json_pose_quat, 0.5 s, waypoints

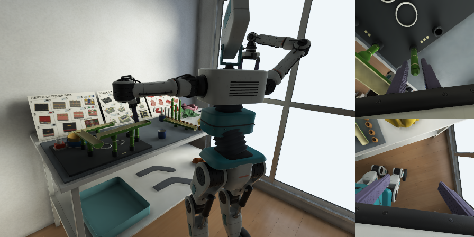R 300 -323 1225, 0 0 -100, 0 -100 0, 128. L 297 460 938, -1 -17 -98, 100 -9 0, 34. Base. Camera -771 600 1285, 90 -34 -28, -34 -94 3
{"right": {"position": [0.300, -0.323, 1.225], "rotation": [0.000, 1.000, -0.001, 0.000], "gripper": 0.128}, "left": {"position": [0.297, 0.460, 0.938], "rotation": [0.060, 0.736, 0.671, -0.064], "gripper": 0.034}, "base": [0.000, 0.000, 0.000]}

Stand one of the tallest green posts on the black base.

{"left": {"position": [0.301, 0.454, 1.005], "rotation": [0.060, 0.739, 0.668, -0.064], "gripper": 0.040}}
